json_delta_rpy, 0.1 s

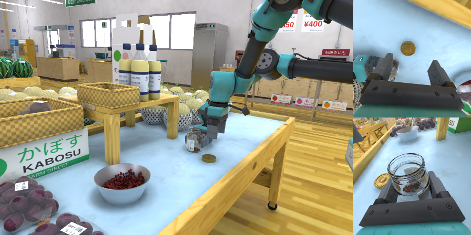R 698 -235 42, 17 97 -19, 98 -18 0, 69. L 588 -156 124, 0 3 -100, 5 100 3, 82. Camera 367 709 403, 40 -88 -25, -91 -42 4

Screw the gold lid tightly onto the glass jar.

{"right": {"grip": 0.62}, "left": {"position": {"x": -1.1, "y": -0.8, "z": -17.2}, "rotation": {"roll": -0.1, "pitch": 0.2, "yaw": 0.0}}}
